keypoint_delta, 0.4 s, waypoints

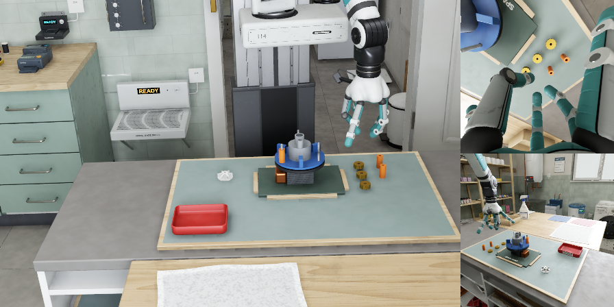R 309 693 1492, 0 100 0, 97 0 -24, 26, tips 0 -21 146, 111 -36 131, 12 17 147, -13 17 146, -112 -36 130. Base. Camera 849, -2 44 90, 100 6 0

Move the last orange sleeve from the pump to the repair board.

R391470490503500521493500479t500500500i501499499m501500500r500500500l500500500 B500500500
